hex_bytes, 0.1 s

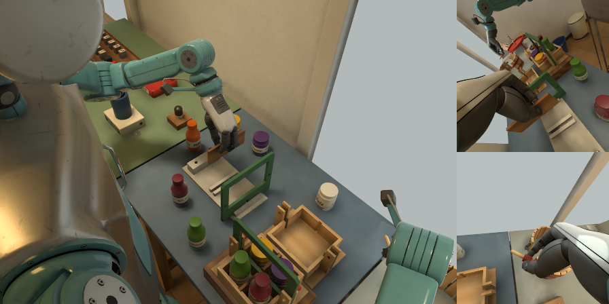R 322 628 305, -19 91 38, 98 19 3, 3, tips 16 33 124, 16 59 125, 7 45 63. L -11 645 595, -1 100 -1, -65 0 76, 1, tips 15 -38 124, 20 -54 125, 4 -55 125. Base. Camera 831, 1 75 67, 100 -1 0

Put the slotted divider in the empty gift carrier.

800800800800800800FFD8008008008008008008008008007F478076F80C816800FFF800800800800800800800800800800800800
